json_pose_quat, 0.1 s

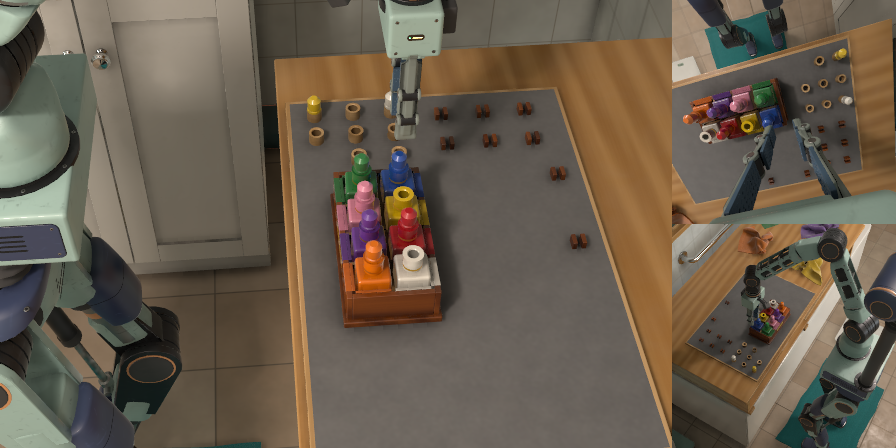R 483 73 163, 0 -1 -100, -1 100 -1, 33. Base. Camera 333 -857 1037, 5 65 -76, 100 -8 0
{"arm": {"position": [0.483, 0.073, 0.163], "rotation": [0.001, 0.006, -1.000, 0.004], "gripper": 0.033}, "base": [0.000, 0.000, 0.000]}

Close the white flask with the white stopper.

{"arm": {"position": [0.485, 0.120, 0.139], "rotation": [0.000, 0.006, -1.000, 0.000]}}
